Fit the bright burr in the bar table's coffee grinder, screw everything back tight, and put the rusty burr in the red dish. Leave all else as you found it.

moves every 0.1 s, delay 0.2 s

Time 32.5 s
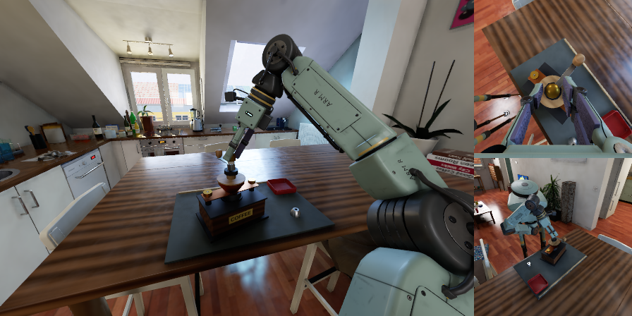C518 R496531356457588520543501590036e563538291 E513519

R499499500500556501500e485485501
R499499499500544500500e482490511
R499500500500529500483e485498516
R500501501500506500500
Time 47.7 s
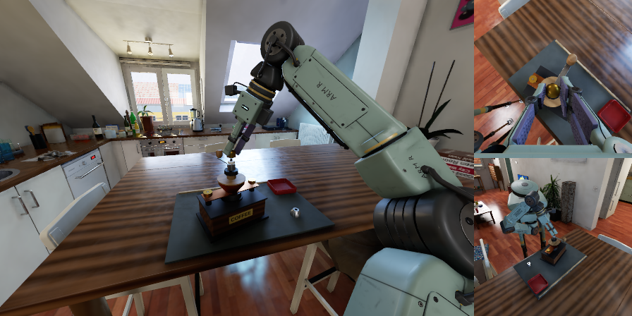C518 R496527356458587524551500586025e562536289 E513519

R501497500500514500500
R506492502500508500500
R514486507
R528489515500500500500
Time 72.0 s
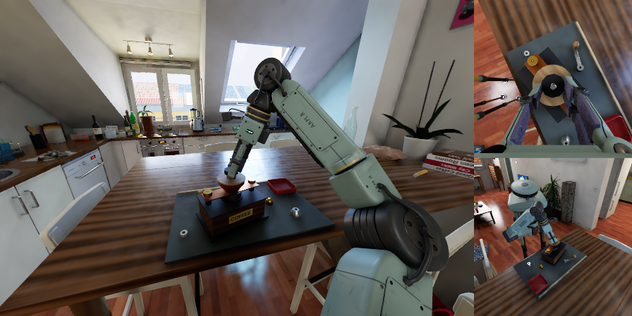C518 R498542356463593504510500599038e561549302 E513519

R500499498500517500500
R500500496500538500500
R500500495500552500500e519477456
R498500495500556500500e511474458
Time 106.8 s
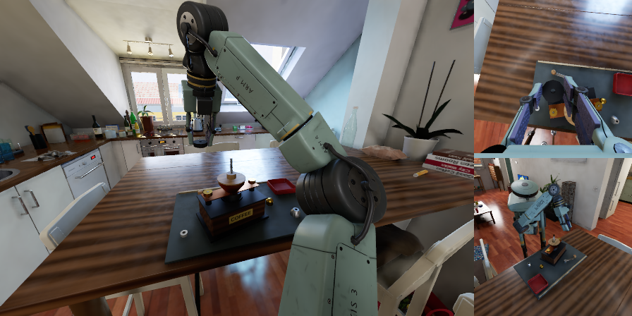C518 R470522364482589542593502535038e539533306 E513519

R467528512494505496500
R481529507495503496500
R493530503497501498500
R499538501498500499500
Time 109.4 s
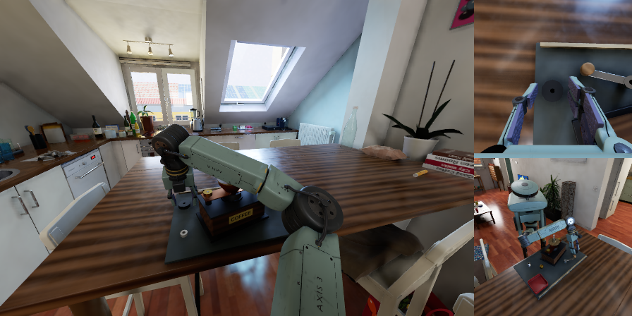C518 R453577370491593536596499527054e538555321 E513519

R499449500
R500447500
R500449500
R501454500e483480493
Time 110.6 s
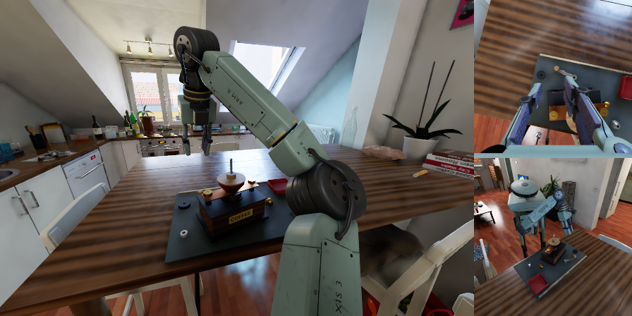C518 R472529364482593533588500547040e536536311 E513519

R544502486499485500500e534507481
R533511490499488500500e529513487
R520521494499493500500
R509528497500497499500e521516492
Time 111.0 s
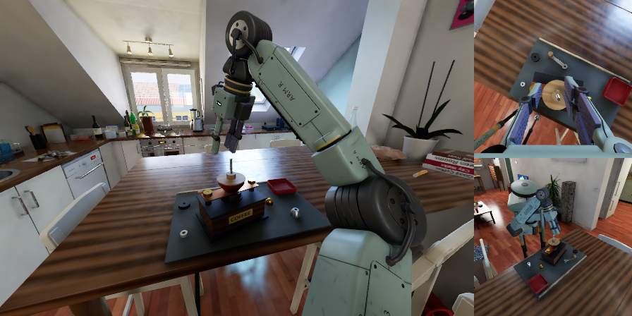C518 R492527357474592528574500567040e551538303 E513519

R502526499e517508489
R501519500499500500500e511505492
R500510500
hold
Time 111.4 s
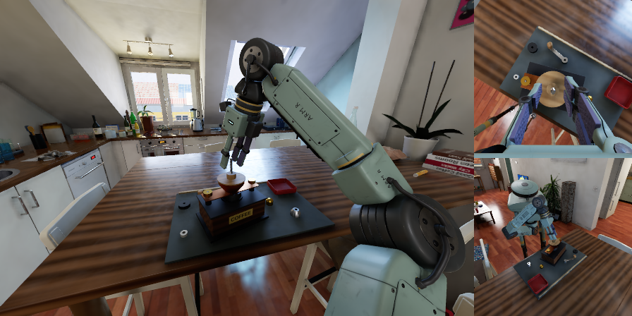C518 R496538356474593527571500570040e561544299 E513519

R500500500
hold
hold
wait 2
R500505501
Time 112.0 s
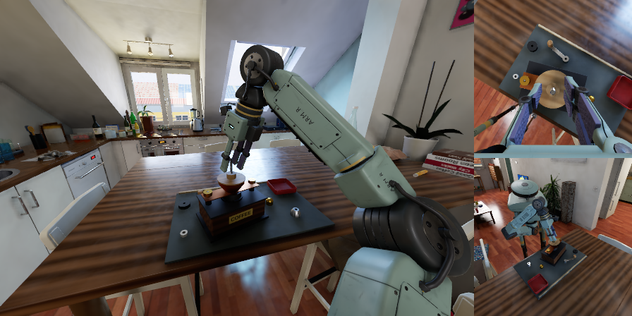C518 R496539356473593526571501570040e562545298 E513519

R499510501501499499500
R499511501
R500509500
R500506500
hold
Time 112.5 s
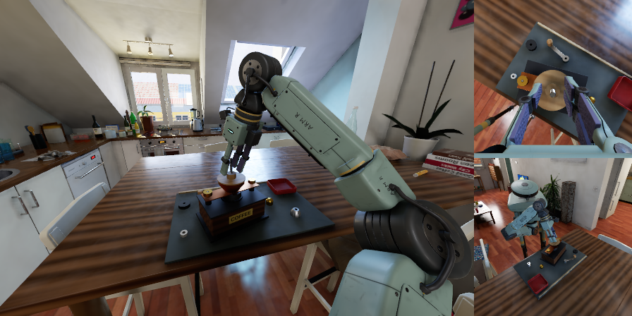C518 R495542356474593527570499571040e563547298 E513519

hold
R500499499500500500476
hold
R500500500
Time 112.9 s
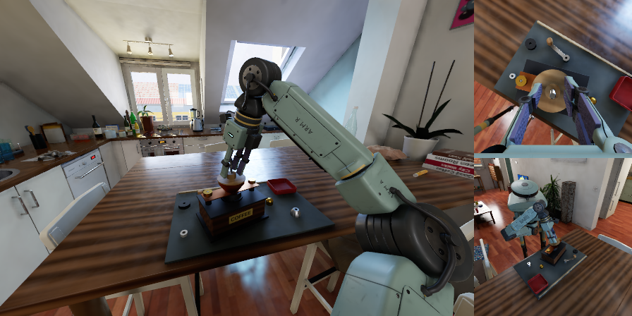C518 R495544356474593527570499571040e564548298 E513519

hold
hold
hold
hold
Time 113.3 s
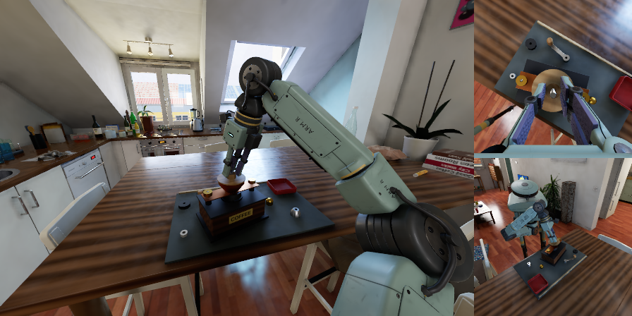C518 R495544356474593527570499571026e564548298 E513519

hold
hold
hold
hold
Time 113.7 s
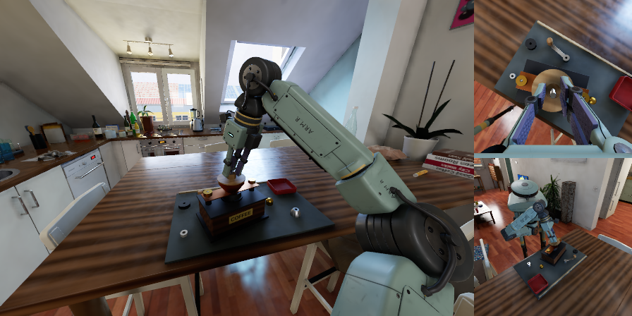C518 R495544356474593527570499571025e564548298 E513519

hold
R500495500
R500489500
R500481500
R500476500
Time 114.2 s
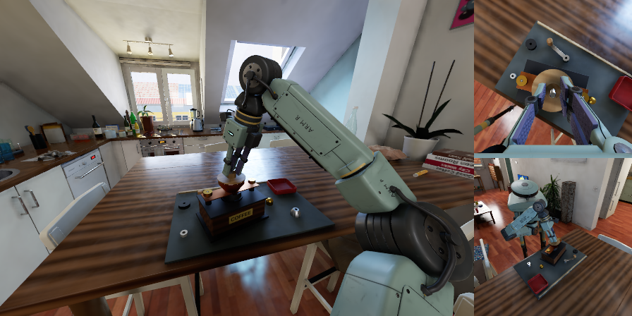C518 R495542356474593527570500571025e563547298 E513519

R500473500
R500473500500500500500
R500477500
R498481500
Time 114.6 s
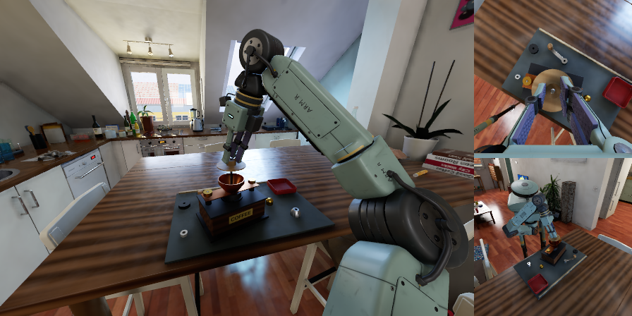C518 R495532356474593527570500571025e559541298 E513519

R493483497502500501500
R484484494503500503500
R471487490503500503500
R458491487502500502500e483492507
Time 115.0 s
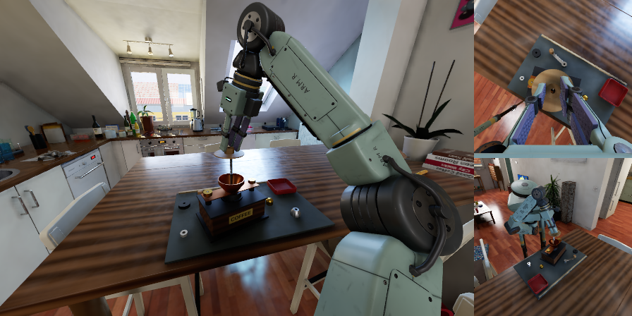C518 R493524355473592528570499571025e554535297 E513519

R451496486e478495514
R449499485e473498519
R450503485e472501520
R449505485e470502520
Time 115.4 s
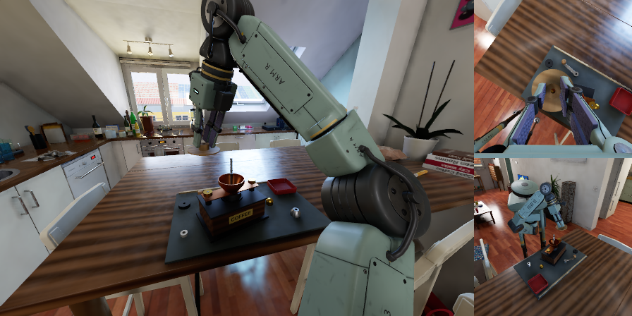C518 R476521350471591530570499571025e547532300 E513519

R449507485e469501518
R449510485e469502516
R451514486e470502514
R454517487499499500500e472502512
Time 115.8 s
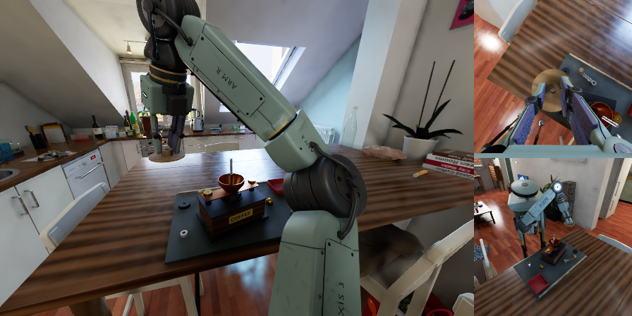C518 R454523344471591530570499571025e534532308 E513519

R461522489498499499500e476503510
R470526492497500498500e482505509
R483529496e494510509
R494531498499500499500e505514509
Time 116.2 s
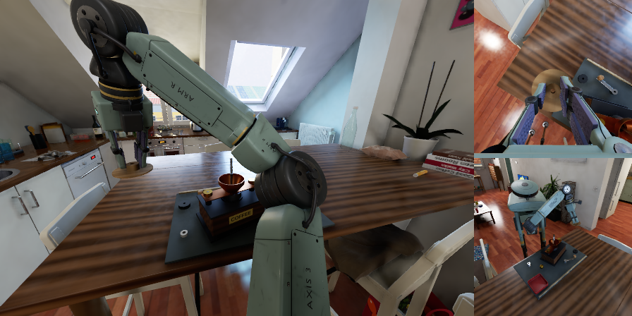C518 R435531338472592528570499571025e522533314 E513519

R500539500
R501548500
R501553500
R501553501
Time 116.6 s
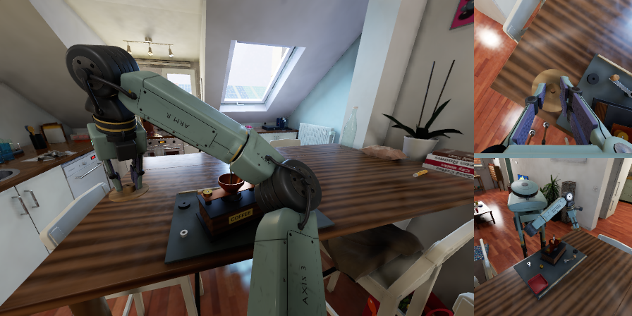C518 R432546338474593527570499571025e523538318 E513519

R500551500e513528511
R500548500
R500538500
R501527500
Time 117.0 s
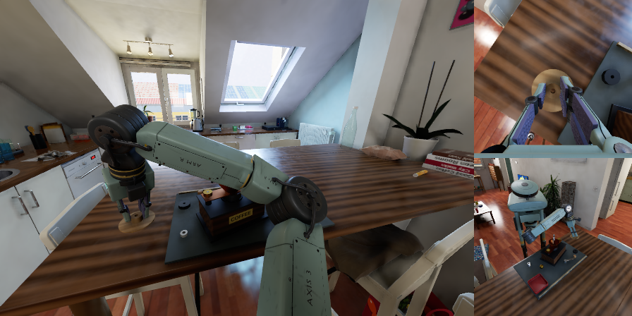C518 R432569338473593527570499571025e530550322 E513519

R501516500
R500510500
R500504500
R500503500499500500515
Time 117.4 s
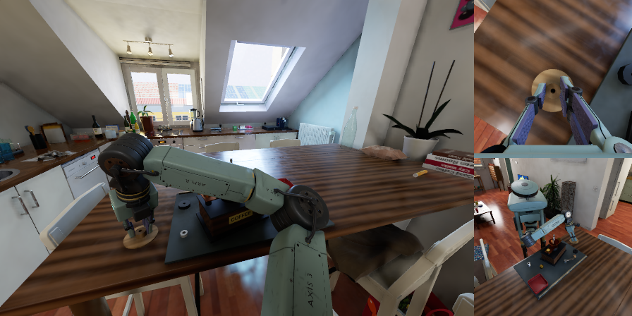C518 R432579338473593527570499571025e533556324 E513519

hold
hold
hold
hold
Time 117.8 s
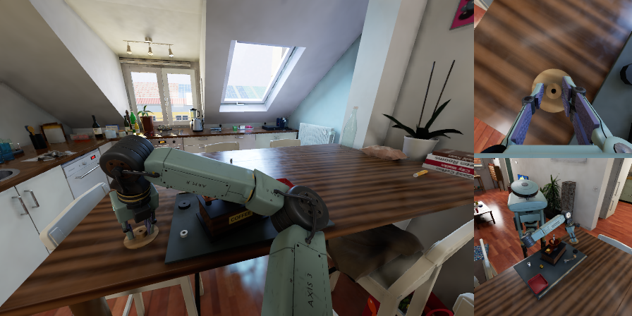C518 R432580338473593526570500571037e533556324 E513519

hold
R500494500
R500485500
R500471500
R500459500
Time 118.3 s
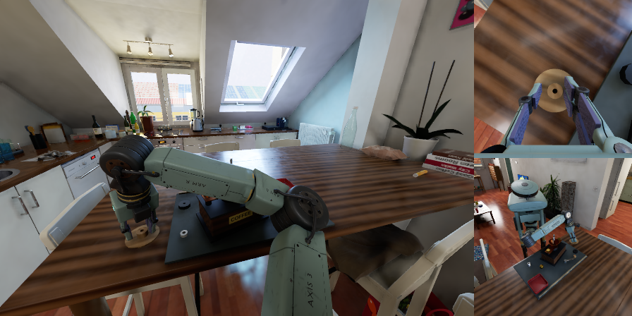C518 R433579338473593526570500571040e533556324 E513519

R500452500e487478494
R500450500500500500492e485477493
R501456500500502500500e488478492
R504462500498507501500
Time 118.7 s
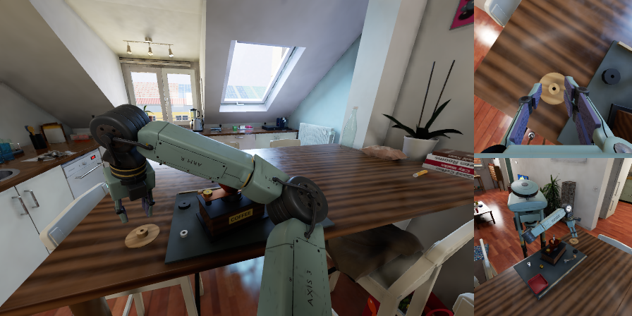C518 R433563338473593526570500571040e529548322 E513519

R511473501494517503500
R518483503490528505500
R524490504488538507500
R527495504487543507500
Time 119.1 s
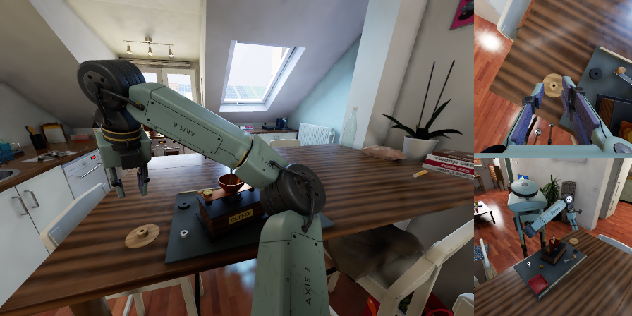C518 R435547338475593525578504562032e526540318 E513519

R529498505486546506500e518491485
R529500506486546506500e516492486
R529502506487547505500e516495488
R529503506488548504500e515497490
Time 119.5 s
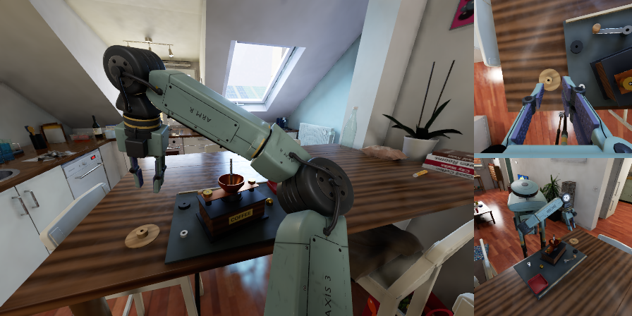C518 R446544340479596521598520504032e533535311 E513519

R529505506488548504500e514499491
R529506507489548503500e514501492
R530506507490548502500e514501492
R530506507491548502500e513500492
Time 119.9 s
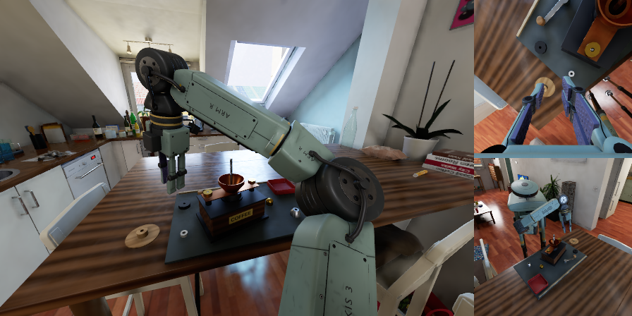C518 R458546342485598515575521437032e540533307 E513519

R529507507492546501500e513500491
R526507507493541500500e511500492
R519506505495531500500e508500494
R512504503497519500500e505501497
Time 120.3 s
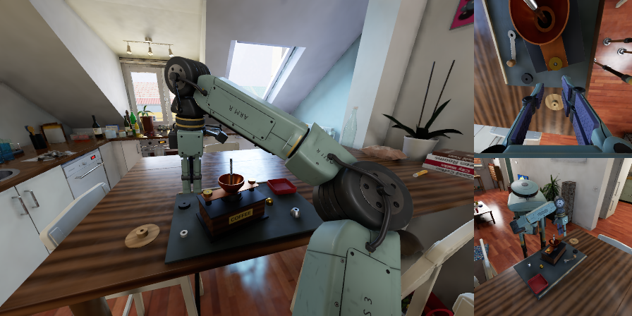C518 R471548345491599510515511402032e546534303 E513519

R506502501499509500500
hold
hold
hold
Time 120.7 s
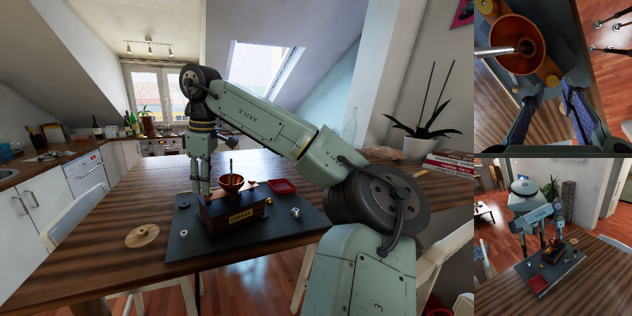C518 R477550347493600507483506402032e548534301 E513519

hold
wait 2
R500501501497500498500
R501502502495500497500
R501506502496500497500e494503507
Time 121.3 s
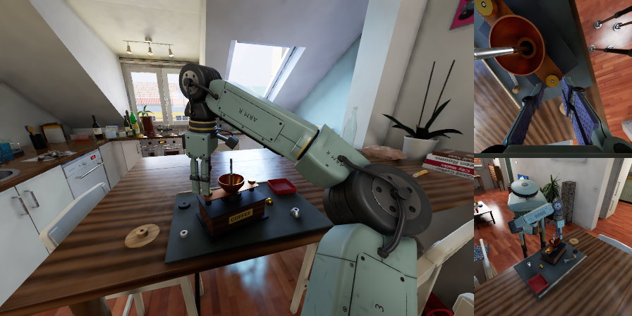C518 R477550347494599508483506402032e548534301 E513519

R502511501497501498500
R501512501498500499500
R500509500
R500505500
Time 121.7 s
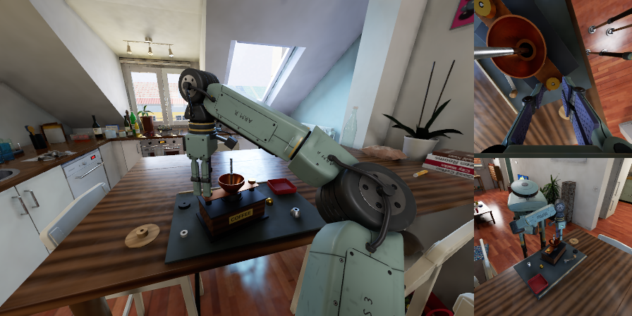C518 R478553347497600502482501402032e546535304 E513519

R500502500
hold
R500500500500500500481
hold
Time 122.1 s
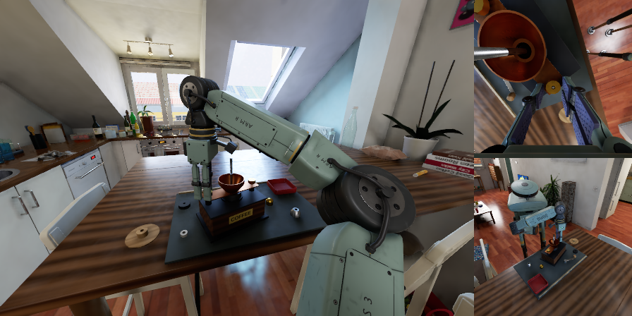C518 R478555347498600501483501401032e547536304 E513519

hold
hold
hold
hold
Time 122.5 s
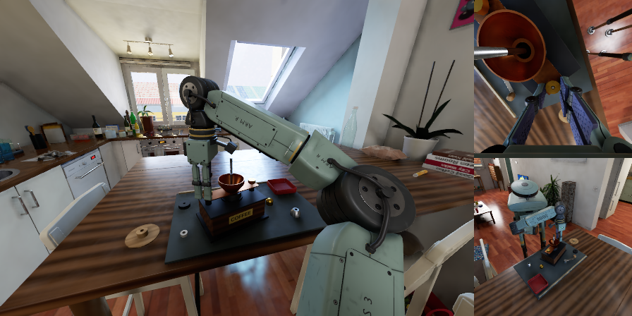C518 R478555347498600501483501401025e547536304 E513519

hold
hold
hold
hold
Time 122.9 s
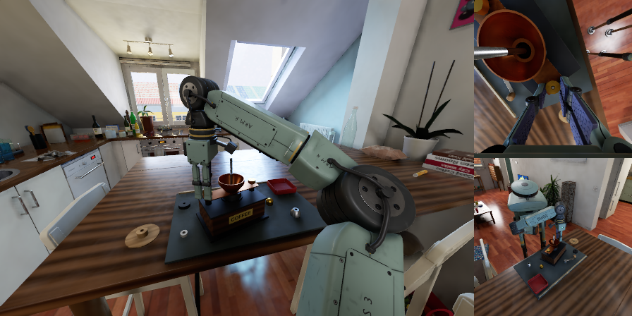C518 R478555347498600501483501401024e547536304 E513519

hold
hold
R500500500500491500500
R500500499500479499500
R500499498501464499500e499508507
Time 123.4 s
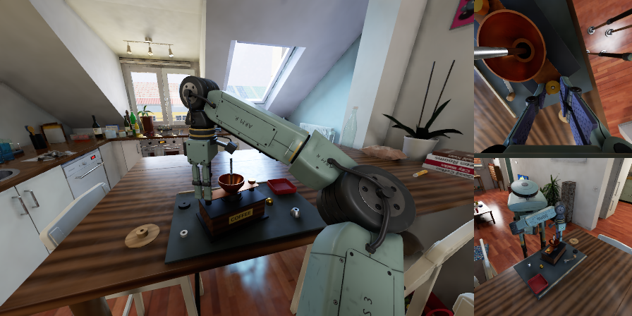C518 R478555347498600501483501401024e547536304 E513519

R500499498501452499500e500504503
R501499498502445499500e501500499
R501499498502444499500e502499498
R502499499502445500500e503499497
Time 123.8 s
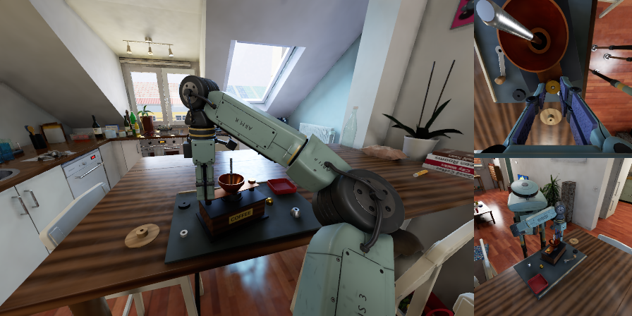C518 R478555346498600500532501405024e547539306 E513519

R502499499502445500500e504499497
R503499499503444500500e504500497
R503499500503444501500e504500497
R503499501502443501500e503500497
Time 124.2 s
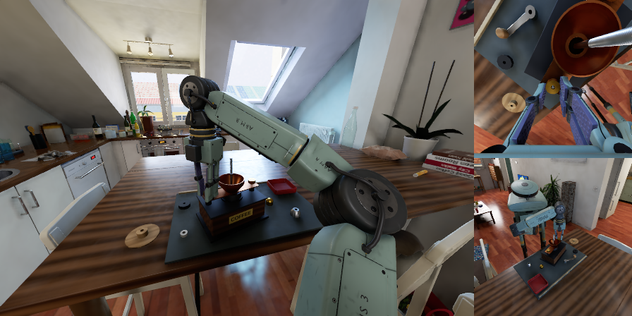C518 R478555346499600499591501459024e547538306 E513519

R503499501502446501500e503499498
R502499501502458501500e503500498
R501499501501473501510e502499498
R500499501501495500508
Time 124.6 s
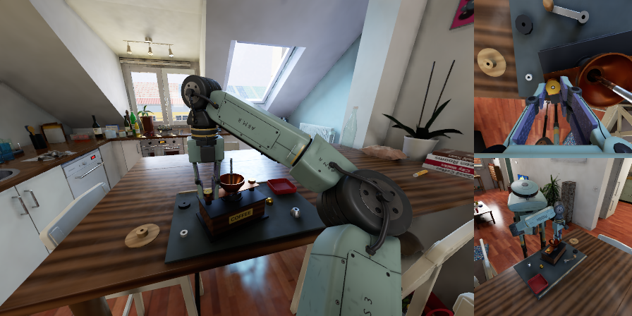C518 R480555346499600500592501539024e548538305 E513519

R499499500500514500500
R499499498500533501500
R498500497500546501500e501491491
R497500496499550501500e500498498
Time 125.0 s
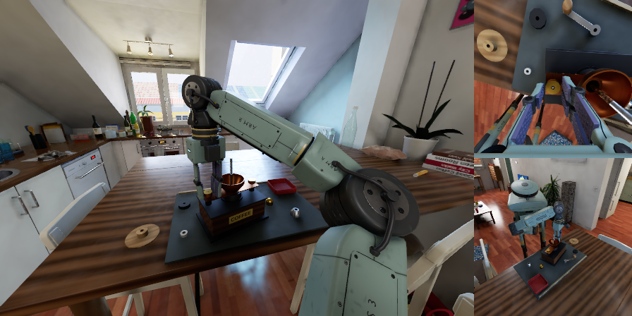C518 R480555346499600501586501551032e548536303 E513519

R496500498499552501500e498501502
R495500499499552500500e497500503
R495500500499551500500e496500504
R495500502499551501500e496501503
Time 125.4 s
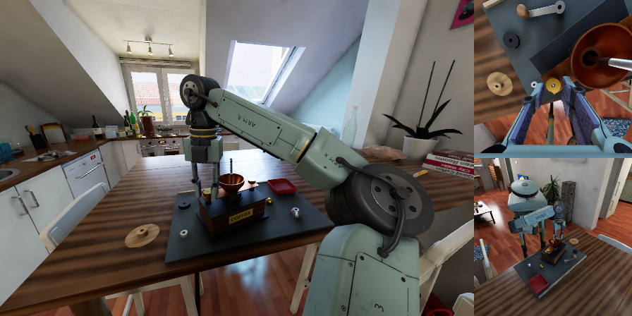C518 R479555345498600501598502481032e549534301 E513519

R496500504499552501500e496501503
R500500505499553501500e498500502
R503500505499549500500e500500500
R504500504499540500500e501501500
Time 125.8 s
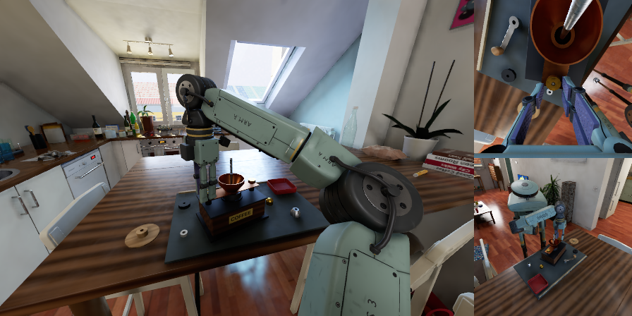C518 R476555345498600501557502418032e547534303 E513519

R502500503500528500500e500501500
R500500501500514500500
hold
hold
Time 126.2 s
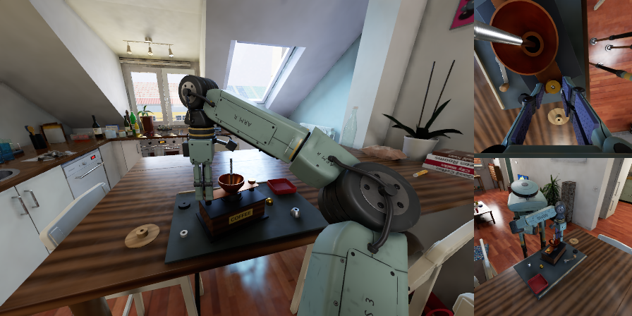C518 R478555347498600501502501400032e547534303 E513519

hold
R501500500501490501487
R501500499501478501500
R501500498501462500500
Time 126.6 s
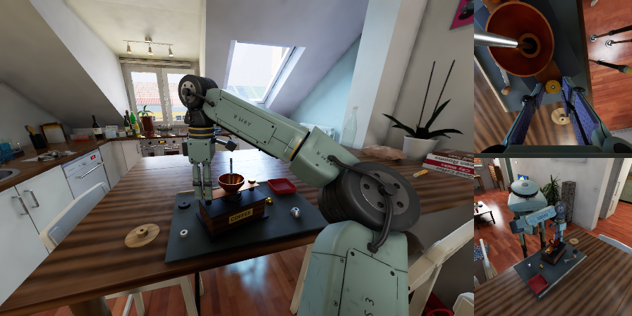C518 R477555347498600501500501400032e546534303 E513519

R500500497501449499500e500510509
R501500498502443499500e501504503
R502500498502442499500e502500499
R502500498501441499495e502500498
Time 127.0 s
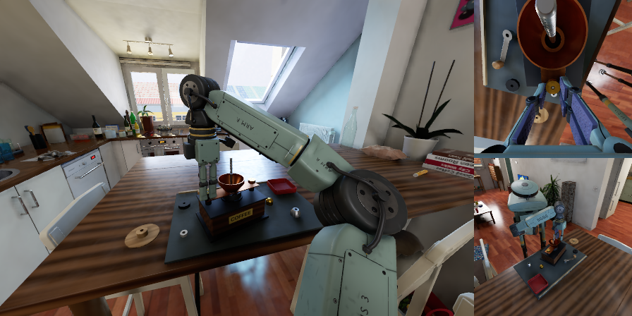C518 R478555346497600501557503418023e547539306 E513519

R502500499501442499500e502500498
R503500499502441499500e502499498
R503500500502443499500e502499498
R502500500501455499500e501499499
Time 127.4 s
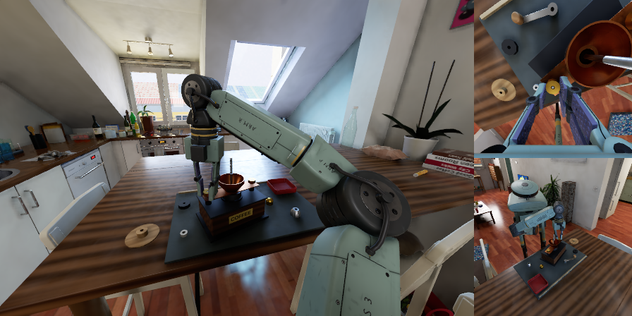C518 R479555346497600501599503490023e548539305 E513519

R501500500501472499510e500498499
R501500499501494499509
R500500498500516499500
R498500497499537500500
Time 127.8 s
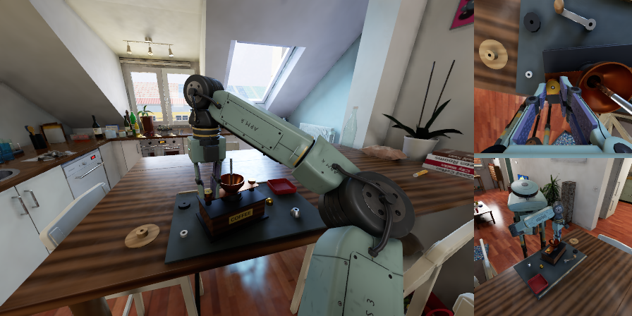C518 R480555346497600501590502544024e549539305 E513519

R496500497499551501500e499488490
R496500498499556501500e498497499
R495500500499559501500e497501503
R494500502499559501500e495500504
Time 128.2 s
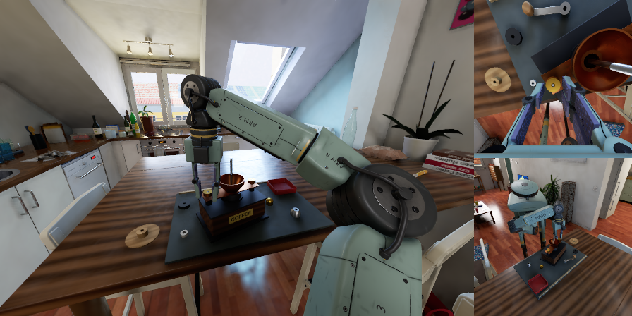C518 R479555345497600502599503488032e549534301 E513519

R495499503499559501500e495500504
R499500505498559501500e497500503
R503500506498557501500e499501501
R503500505499545501500e500501500
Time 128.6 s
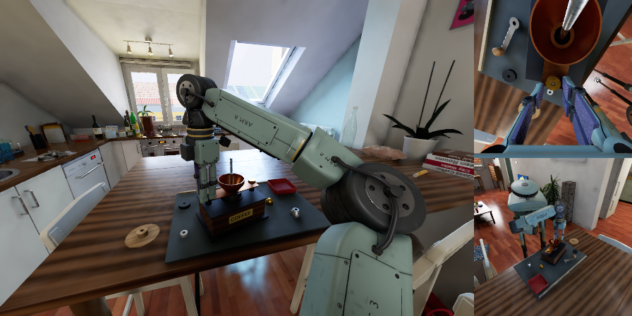C518 R477555345498600502556503417032e548534302 E513519

R501500502500528500486e500501501
R500500500500506500500
R500500499500483500500
R501500499501463500500
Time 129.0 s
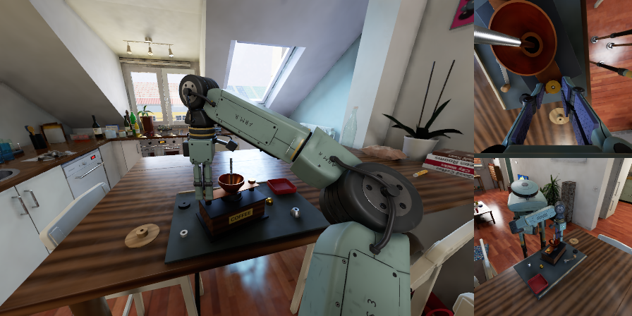C518 R478555347498600502503502400028e547534302 E513519

R501500498501449499500e501511508
R502500498502442499500e501505503
R502500498502441499500e503501499
R503500499502442499500e503500498
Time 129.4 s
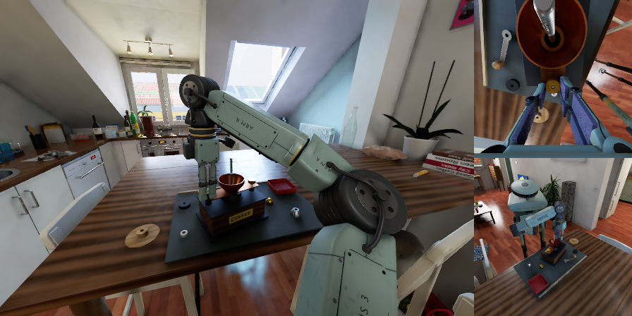C518 R478555346497600501557502418025e547538306 E513519

R503500500502441499500e503500497
R503500500502442500500e503500497
R503500501502443500500e503499497
R502500501502456499500e502499498
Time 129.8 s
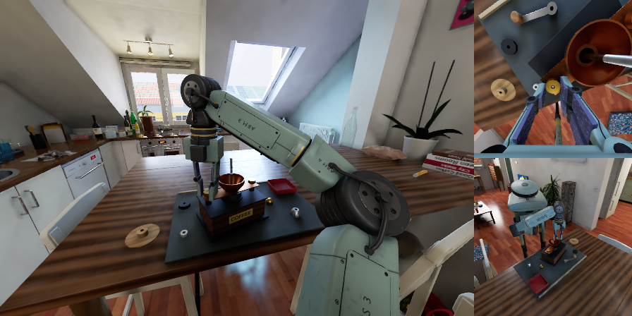C518 R479555346498600501600502491025e548539306 E513519

R501500501502471500510e502499499
R500500500501494500507
R500500499500516500500
R499500497499537500500
